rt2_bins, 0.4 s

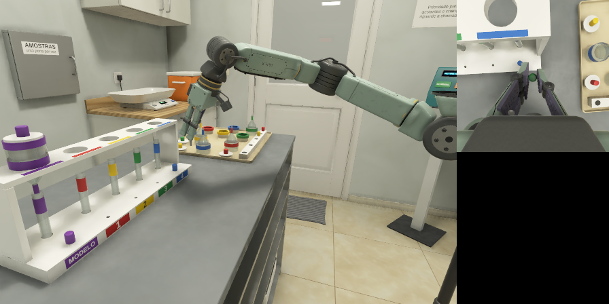R 852 308 146, 41 10 -91, 23 -97 0, 14. Base. Camera 301 870 343, 56 -77 -32, -81 -59 2

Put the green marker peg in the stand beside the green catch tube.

0 127 200 106 128 129 132 239 128 128 128
